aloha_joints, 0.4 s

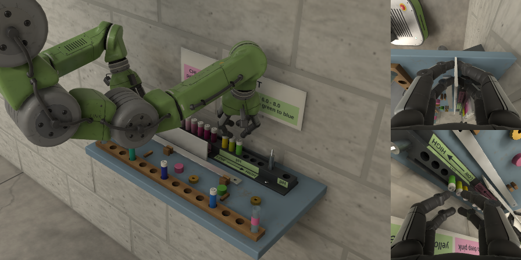R joints 12 13 40 51 161 113 -2, 636 -242 98, 26 26 -93, -70 71 0, 18, tips 19 -17 147, 18 17 147, -18 11 144, -18 -8 144. L joints -2 18 20 58 163 117 -35, 577 86 25, 0 -37 -93, 100 0 0, 0, tips 18 6 146, 18 -8 146, -18 -7 146, -18 6 146. Torso joints 792. Base. Camera -230 -861 770, 63 56 -54, 66 -75 1
[-0.035, 0.318, 0.354, 1.017, 2.841, 2.042, -0.606, 0.00, 0.018, 0.006, 0.146, 0.018, -0.008, 0.146, -0.018, -0.007, 0.146, -0.018, 0.006, 0.146, 0.218, 0.234, 0.700, 0.886, 2.809, 1.965, -0.027, 0.14, 0.019, -0.017, 0.147, 0.018, 0.017, 0.147, -0.018, 0.011, 0.144, -0.018, -0.008, 0.144, 0.792, 0.000, 0.000, 0.000]

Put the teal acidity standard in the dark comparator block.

[-0.034, 0.318, 0.354, 1.017, 2.843, 2.042, -0.607, 0.00, 0.018, -0.013, 0.136, 0.018, 0.019, 0.131, -0.018, 0.020, 0.129, -0.018, -0.021, 0.128, 0.095, -0.079, 0.849, 1.161, 2.721, 2.048, 0.126, 0.18, 0.019, -0.019, 0.147, 0.018, 0.020, 0.147, -0.018, 0.019, 0.147, -0.018, -0.018, 0.146, 0.792, 0.000, 0.000, 0.000]
